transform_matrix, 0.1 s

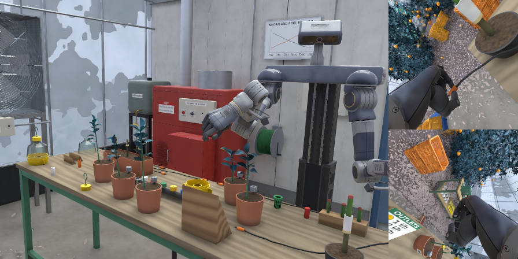R 665 -135 389, 0 -61 -79, 100 0 0, 13, tips 17 27 107, 17 67 108, 6 43 74, -10 40 66, -21 39 60. L 477 485 139, -1 37 -93, -100 -3 0, 2, tips 19 -34 107, 18 -58 108, 6 -45 62, -10 -43 56, -22 -42 51. Base. Camera 1546 528 624, -76 -63 -18, -64 77 3
right matrix: 0.000 1.000 -0.001 0.665 0.790 0.000 -0.613 -0.135 -0.613 -0.001 -0.790 0.389; gripper: 0.013; thumb: 0.017 0.027 0.107; index: 0.017 0.067 0.108; middle: 0.006 0.043 0.074; ring: -0.010 0.040 0.066; little: -0.021 0.039 0.060
left matrix: 0.030 -0.999 -0.014 0.477 -0.927 -0.033 0.372 0.485 -0.373 0.002 -0.928 0.139; gripper: 0.002; thumb: 0.019 -0.034 0.107; index: 0.018 -0.058 0.108; middle: 0.006 -0.045 0.062; ring: -0.010 -0.043 0.056; little: -0.022 -0.042 0.051
base: 0.000 0.000 0.000

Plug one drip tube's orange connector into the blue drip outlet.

right matrix: 0.000 1.000 -0.001 0.665 0.791 0.000 -0.612 -0.136 -0.612 -0.001 -0.791 0.390; index: 0.017 0.067 0.107; middle: 0.006 0.043 0.075
left matrix: 0.031 -0.999 -0.013 0.476 -0.926 -0.033 0.375 0.505 -0.375 0.001 -0.927 0.140; gripper: 0.000; thumb: 0.019 -0.049 0.097; index: 0.022 -0.043 0.099; ring: -0.010 -0.044 0.055; little: -0.022 -0.042 0.050
